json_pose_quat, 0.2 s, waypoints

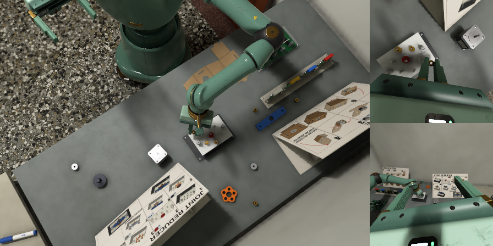R 440 -32 520, 60 79 -14, 79 -57 22, 110. L 578 320 105, 38 -2 -93, -2 -100 1, 13. Base. Camera 806 327 1241, -22 -4 -98, -18 98 0
{"right": {"position": [0.440, -0.032, 0.520], "rotation": [0.223, -0.637, -0.408, -0.615], "gripper": 0.110}, "left": {"position": [0.578, 0.320, 0.105], "rotation": [0.006, 0.981, -0.011, 0.191], "gripper": 0.013}, "base": [0.000, 0.000, 0.000]}

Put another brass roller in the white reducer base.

{"right": {"rotation": [0.222, -0.637, -0.408, -0.615]}, "left": {"position": [0.576, 0.351, 0.101], "rotation": [0.007, 0.982, -0.007, 0.191], "gripper": 0.000}, "base": [0.000, 0.000, -0.001]}
